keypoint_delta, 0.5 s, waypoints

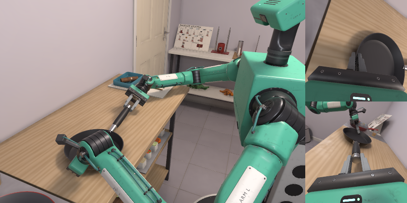R -90 514 962, -37 24 -90, -84 -51 20, 26. L -239 558 609, -49 74 46, 37 -30 88, 6. Base. Camera 588, 2 45 89, 100 -5 0

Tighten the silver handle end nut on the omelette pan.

R500500501489459492512541505 L500499500499503495504499506 B500501500
